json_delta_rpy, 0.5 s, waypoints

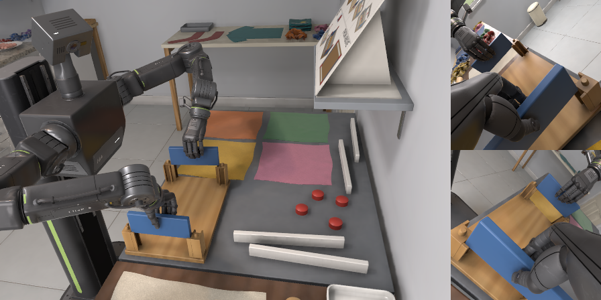R 395 -272 117, 1 -3 -100, -7 100 -3, 8, tips 13 25 104, 19 46 106, 4 46 104, -10 45 102, -24 44 92. L 394 30 122, -2 1 -100, 14 99 1, 8, tips 14 -27 105, 18 -49 105, 3 -46 104, -10 -44 101, -23 -46 91. Base. Camera 736 -875 713, -21 83 -52, 98 21 -7

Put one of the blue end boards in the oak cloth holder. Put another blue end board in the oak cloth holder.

{"right": {"position": {"x": 0.0, "y": -0.4, "z": -4.2}, "rotation": {"roll": -0.3, "pitch": -0.3, "yaw": 0.0}, "grip": 0.00, "thumb": {"thumb_x": -0.1, "thumb_y": 28.0, "thumb_z": -12.0}, "index": {"index_x": -2.7, "index_y": -18.4, "index_z": -8.8}, "middle": {"middle_x": -0.5, "middle_y": -5.0, "middle_z": -2.8}, "ring": {"ring_x": 0.5, "ring_y": -4.0, "ring_z": -1.7}, "little": {"little_x": 0.4, "little_y": -1.3, "little_z": -0.4}}, "left": {"position": {"x": -1.4, "y": 0.4, "z": -8.7}, "rotation": {"roll": 0.2, "pitch": 0.2, "yaw": -0.1}, "grip": 0.00, "thumb": {"thumb_x": 3.3, "thumb_y": -30.3, "thumb_z": -14.0}, "index": {"index_x": -1.0, "index_y": 15.5, "index_z": -5.8}, "middle": {"middle_x": 0.9, "middle_y": 7.0, "middle_z": -2.9}, "ring": {"ring_x": -0.2, "ring_y": 2.8, "ring_z": -0.5}}, "base": {"forward": 0.0, "left": 0.1, "turn_left": 0.0}}
